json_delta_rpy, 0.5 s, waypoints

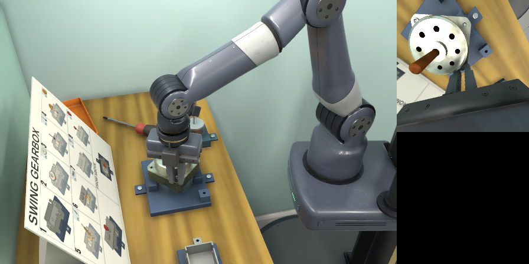R 478 184 84, 0 -1 -100, -98 20 0, 10. Base. Camera 417 885 791, 1 -77 -63, -100 0 -1

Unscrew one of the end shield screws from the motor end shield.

{"arm": {"position": {"x": -4.6, "y": -1.3, "z": 0.5}, "rotation": {"roll": 0.3, "pitch": 0.6, "yaw": 48.0}, "grip": 0.06}, "base": {"forward": -0.1, "left": 0.1, "turn_left": 0.0}}
